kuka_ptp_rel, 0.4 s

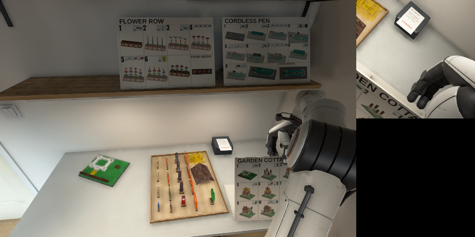R joints 40 28 77 -17 80 -64, 527 -368 257, -47 0 -88, 88 0 -47, 43, tips 21 34 176, 34 99 178, 8 98 178, -14 58 90, -30 55 81. Torso joints 536. Base. Camera 30 147 824, 84 -7 -54, -9 -100 0

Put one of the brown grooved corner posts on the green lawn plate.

PTP_REL {A1 -0.14, A2 0.17, A3 -0.81, A4 -0.33, A5 0.78, A6 -0.06}
GRIP(43.7)
SET_ring({ring_x 0.0, ring_y -0.9, ring_z 2.3})
SET_little({little_x 0.0, little_y -0.1, little_z 2.6})
